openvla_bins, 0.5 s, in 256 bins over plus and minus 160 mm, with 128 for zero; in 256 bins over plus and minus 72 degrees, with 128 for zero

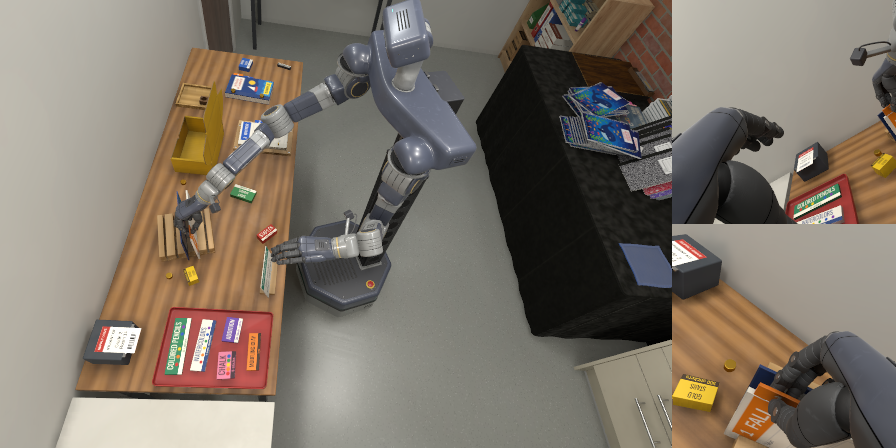R -495 23 1277, -14 72 68, -95 11 -30, 0, tips 18 43 121, 23 56 124, 5 57 123, -10 41 66, -21 39 60. L -131 93 1096, -68 43 59, 72 29 62, 96, tips 15 12 123, 21 -106 124, 4 -106 125, -13 -107 122, -28 -104 102. Base. Camera 1322, 14 -51 -85

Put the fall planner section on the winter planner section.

131 118 111 128 128 128 0 128 128 128 128 128 128 128 128 128 128 128 128 128 128 128 128 128 128 128 128 128 255 128 128 128 128 128 128 128 128 128 128 128 128 128 128 128 128 128 128
